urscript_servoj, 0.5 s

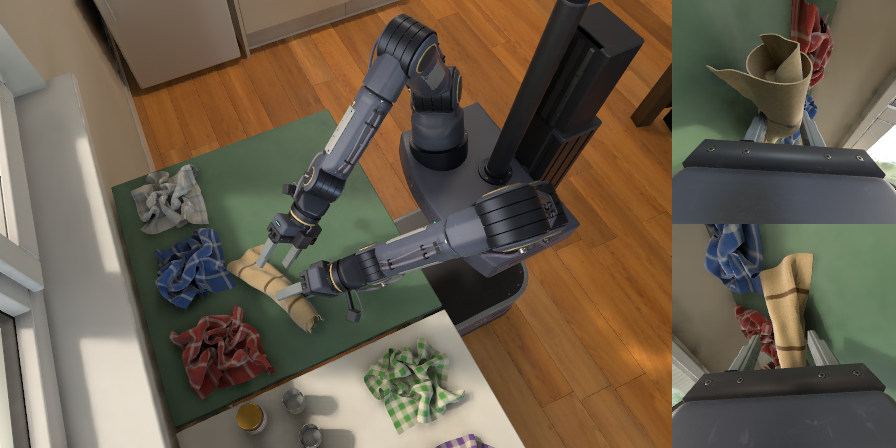R joints -47 48 -31 97 -43 3 -27, 609 18 873, 70 21 -69, -71 3 -71, 67. L joints -5 37 2 110 5 -22 -110, 612 102 859, 81 -27 -52, 54 -2 84, 43. Torso joints 405. Base. Camera 651 490 1867, -19 -44 -88, -90 44 -3
servoj([-0.8203, 0.8296, -0.5385, 1.6851, -0.7432, 0.0502, -0.4696]) # right
rq_move(99) # right
servoj([-0.0933, 0.6515, 0.0327, 1.9249, 0.0899, -0.3903, -1.9129]) # left
rq_move(156) # left
set_torso([0.405])
set_base([0.000, 0.000, 0.0000])

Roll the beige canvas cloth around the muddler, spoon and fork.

servoj([-0.3798, 0.8047, 0.0439, 1.4188, -0.6061, 0.5497, -0.8236]) # right
rq_move(86) # right
servoj([-0.0934, 0.6506, 0.0329, 1.9261, 0.0898, -0.3917, -1.9127]) # left
rq_move(163) # left
